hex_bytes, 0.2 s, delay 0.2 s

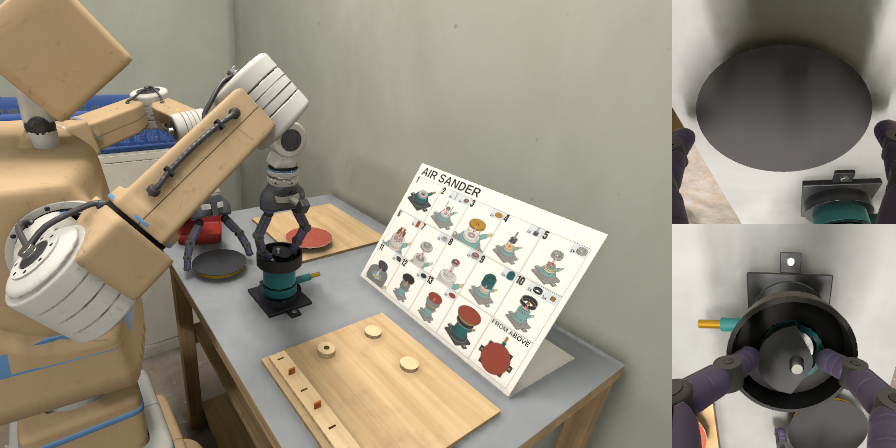R -89 410 767, -1 100 -1, -84 -1 -55, 40, tips 0 -25 145, 0 31 147. L -249 492 872, 19 94 -28, 83 0 55, 126, tips 0 75 146, 0 -74 146. Base. Camera 524, 2 41 91, 100 -5 0

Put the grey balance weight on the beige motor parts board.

8047FA7FC800800800C878008677F280077F7ED800800800800800800000800800800800800800800800800
